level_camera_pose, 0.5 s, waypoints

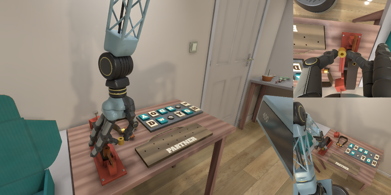R -107 349 446, -4 100 -2, -84 -4 -54, 19, tips 0 -23 175, 30 106 171, 0 20 177, -30 100 174. Camera 497, -1 38 93, 100 2 0
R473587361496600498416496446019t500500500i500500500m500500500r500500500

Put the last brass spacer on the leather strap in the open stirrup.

R461593356496600498412495452005t500503499i500505496m500494498
